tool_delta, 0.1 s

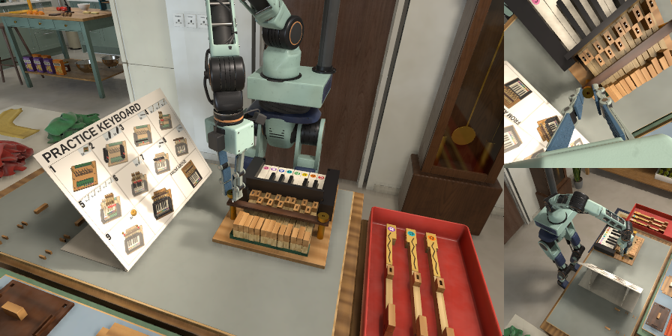R -48 462 634, 1 100 -1, 76 -1 -65, 23. Base. Camera 579, 0 54 84, 100 0 0

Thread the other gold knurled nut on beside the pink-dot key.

R500500502500500500488
